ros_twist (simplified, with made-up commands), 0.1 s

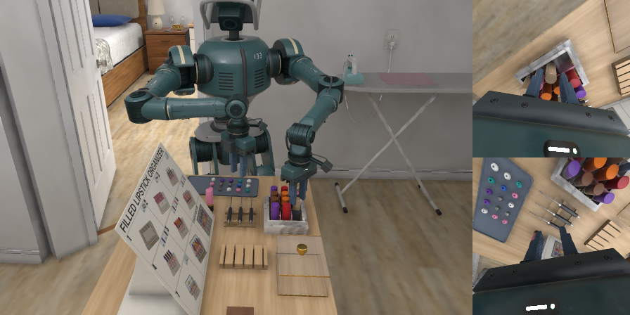R 464 -123 155, 0 0 -100, 91 40 0, 33. L 573 29 90, 0 1 -100, 41 -91 -1, 33. Base. Camera 1499 -445 736, -86 26 -44, 30 95 -1

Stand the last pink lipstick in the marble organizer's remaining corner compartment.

right_twist: {linear: {x: -0.194, y: -0.038, z: 0.026}, angular: {x: 0.00, y: 0.00, z: 0.00}}
right_gripper: {position: 0.033}
left_twist: {linear: {x: -0.088, y: 0.102, z: 0.175}, angular: {x: 0.00, y: 0.00, z: 0.00}}
left_gripper: {position: 0.033}
cmd_vel: {linear: {x: 0.000, y: 0.000}, angular: {z: 0.00}}
